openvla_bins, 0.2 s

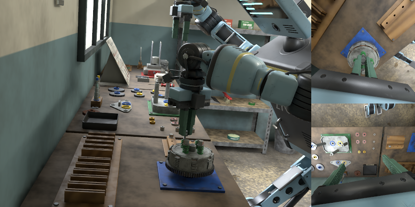R 95 -264 1418, -8 97 24, 27 25 -93, 110. L 83 75 998, -10 96 25, 83 -6 56, 12. Base. Camera 434, 8 -97 -24

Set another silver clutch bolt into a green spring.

128 128 128 128 128 128 255 128 132 129 128 128 128 0 128 128 128
